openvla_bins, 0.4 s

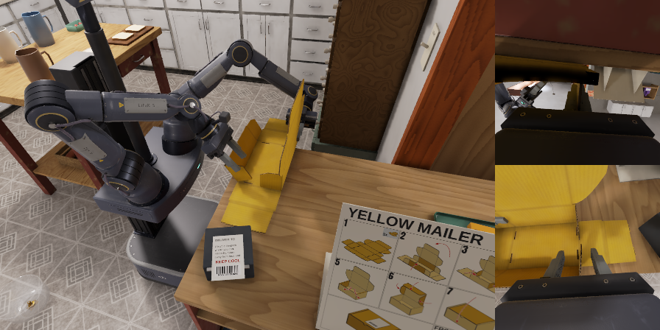R -26 -12 884, 65 66 39, -29 68 -67, 50. L 177 -102 1036, -28 78 -55, 96 18 -23, 3. Base. Camera 710, -5 -71 -70

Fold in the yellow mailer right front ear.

158 160 148 128 128 128 117 128 128 128 128 128 128 0 128 128 128
